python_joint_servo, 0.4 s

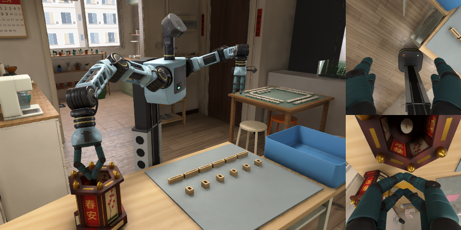R joints 36 119 -80 51 -36 57 63, 148 -843 233, 25 -28 -93, 74 67 0, 0, tips 18 -5 130, 19 6 130, -19 6 132, -19 -6 132. L joints 108 41 -90 107 -73 98 -24, 430 131 291, 0 0 -100, 0 -100 0, 112, tips 19 66 131, 19 -66 131, -19 -66 131, -19 66 131. Torso joints 754. Base. Camera 606 -1351 620, -35 88 -32, 93 37 -1
right.servo_j([0.621, 2.076, -1.393, 0.885, -0.622, 1.001, 1.105])
right.gripper.move(0.000)
right.move_thumb(0.018, -0.005, 0.130)
right.move_index(0.019, 0.006, 0.130)
right.move_middle(-0.019, 0.006, 0.132)
right.move_ring(-0.019, -0.006, 0.132)
left.servo_j([1.891, 0.722, -1.567, 1.860, -1.277, 1.705, -0.411])
left.gripper.move(0.112)
left.move_thumb(0.019, 0.066, 0.131)
left.move_index(0.019, -0.066, 0.131)
left.move_middle(-0.019, -0.066, 0.131)
left.move_ring(-0.019, 0.066, 0.131)
torso.move(0.754)
base.move(0.000, 0.000, 0.000)

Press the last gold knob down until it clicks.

right.servo_j([0.560, 2.084, -1.504, 0.866, -0.582, 0.916, 1.402])
right.move_thumb(0.018, 0.005, 0.126)
right.move_index(0.019, -0.010, 0.122)
right.move_middle(-0.019, -0.012, 0.122)
right.move_ring(-0.019, 0.012, 0.122)
left.servo_j([1.889, 0.722, -1.568, 1.859, -1.278, 1.704, -0.412])
